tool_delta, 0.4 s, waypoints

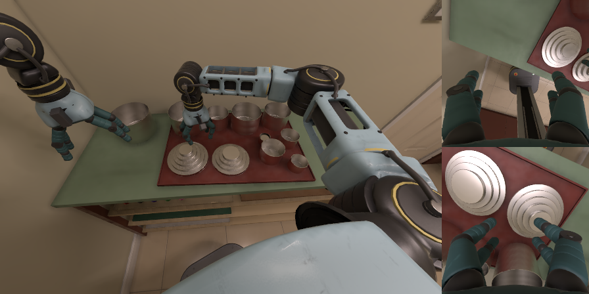R -82 427 395, 0 100 -1, -92 0 -40, 59, tips 19 -38 132, 19 37 131, -19 37 131, -19 -37 131. L -310 295 254, 0 100 0, 89 0 45, 112, tips 19 66 131, 19 -66 131, -19 -66 131, -19 66 131. Base. Camera 566, 0 78 62, 100 0 0

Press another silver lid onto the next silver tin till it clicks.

R492562519499499494501t500500500i500501500m500501500r500500500 L500500500500500500500
